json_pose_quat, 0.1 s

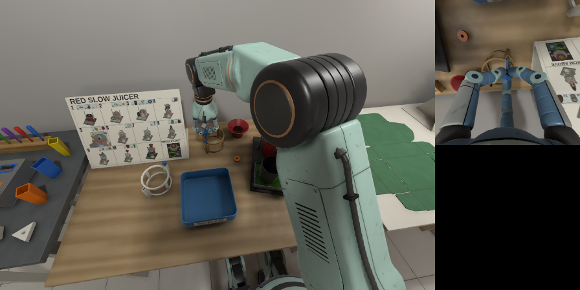R 532 180 149, 0 0 -100, 58 81 0, 6, tips 0 -11 145, 9 4 145, -11 5 145. Base. Head -8 51. Camera 57 199 644, 62 -9 -78, -14 -99 0
{"arm": {"position": [0.532, 0.180, 0.149], "rotation": [0.000, -0.307, -0.952, -0.001], "gripper": 0.006, "thumb": [0.000, -0.011, 0.145], "index": [0.009, 0.004, 0.145], "middle": [-0.011, 0.005, 0.145]}, "base": [0.000, 0.000, 0.000], "head": [-0.139, 0.890]}

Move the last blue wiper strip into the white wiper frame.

{"arm": {"position": [0.523, 0.191, 0.160], "gripper": 0.000, "thumb": [0.000, -0.004, 0.142], "index": [-0.007, -0.001, 0.135], "middle": [0.006, -0.001, 0.137]}, "head": [-0.136, 0.890]}
